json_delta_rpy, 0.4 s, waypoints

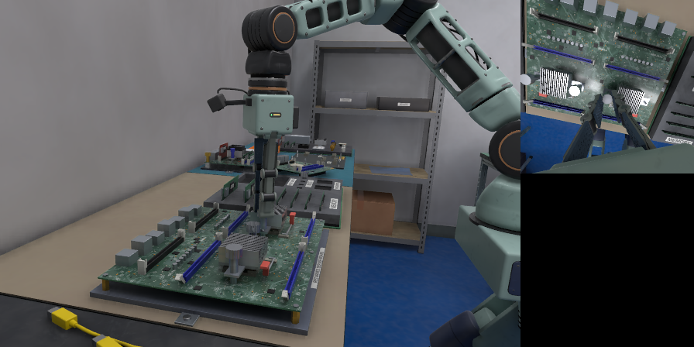R 483 170 66, 0 0 -100, 47 -88 0, 21. Base. Camera 354 792 252, 21 -96 -21, -97 -22 3

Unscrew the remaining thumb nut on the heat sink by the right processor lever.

{"arm": {"position": {"x": -0.4, "y": 1.9, "z": 0.0}, "rotation": {"roll": 0.1, "pitch": -0.2, "yaw": -18.0}, "grip": 0.26}, "base": {"forward": 0.1, "left": -0.1, "turn_left": 0.0}}
